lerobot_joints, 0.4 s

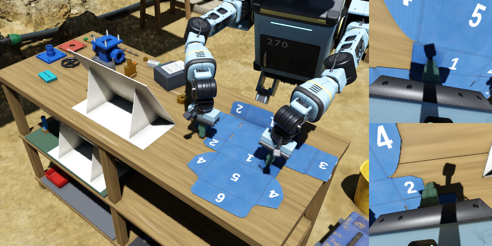R joints 115 17 -108 55 100 -77 42, 640 -171 22, -1 -1 -100, -10 -99 1, 0. L joints 113 1 -115 28 120 -75 16, 672 102 21, -2 -15 -99, -12 -98 15, 0. Torso joints 422. Base. Camera 1609 232 924, -69 -35 -63, -45 89 1
{"right_j1.pos": 115.3, "right_j2.pos": 17.2, "right_j3.pos": -107.6, "right_j4.pos": 55.1, "right_j5.pos": 100.3, "right_j6.pos": -76.7, "right_j7.pos": 42.3, "right_grip.pos": 0, "left_j1.pos": 113.4, "left_j2.pos": 1.4, "left_j3.pos": -115.0, "left_j4.pos": 28.0, "left_j5.pos": 120.2, "left_j6.pos": -74.8, "left_j7.pos": 15.5, "left_grip.pos": 0, "t1.pos": 422.2, "forward.pos": 0.0, "left.pos": 0.0, "turn_left.pos": 0.0}

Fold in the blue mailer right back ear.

{"right_j1.pos": 113.7, "right_j2.pos": 14.7, "right_j3.pos": -107.3, "right_j4.pos": 52.0, "right_j5.pos": 99.9, "right_j6.pos": -76.3, "right_j7.pos": 42.0, "right_grip.pos": 0, "left_j1.pos": 111.4, "left_j2.pos": -1.1, "left_j3.pos": -114.8, "left_j4.pos": 23.0, "left_j5.pos": 120.2, "left_j6.pos": -75.5, "left_j7.pos": 13.4, "left_grip.pos": 0, "t1.pos": 421.6, "forward.pos": -0.1, "left.pos": 0.0, "turn_left.pos": 0.0}
